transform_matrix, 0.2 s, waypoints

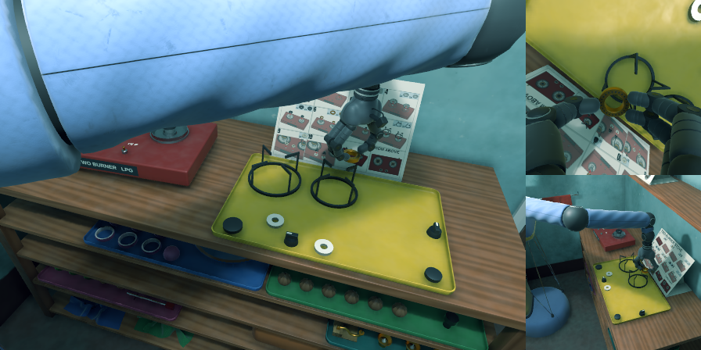R 880 -549 122, 1 0 -100, -68 74 -1, 39, tips 0 -32 159, 15 30 160, -15 30 160. Base. Camera 13 -563 677, 75 23 -61, 33 -94 5
matrix: -0.738 -0.675 0.005 0.880 -0.675 0.738 -0.005 -0.549 -0.001 -0.007 -1.000 0.122; gripper: 0.039; thumb: 0.000 -0.032 0.159; index: 0.015 0.030 0.160; middle: -0.015 0.030 0.160
base: 0.000 0.000 0.000

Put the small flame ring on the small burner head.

matrix: -0.772 -0.636 -0.001 0.875 -0.636 0.772 0.003 -0.483 -0.001 0.004 -1.000 0.131; gripper: 0.024; thumb: 0.000 -0.023 0.155; index: 0.015 0.022 0.157; middle: -0.015 0.023 0.157
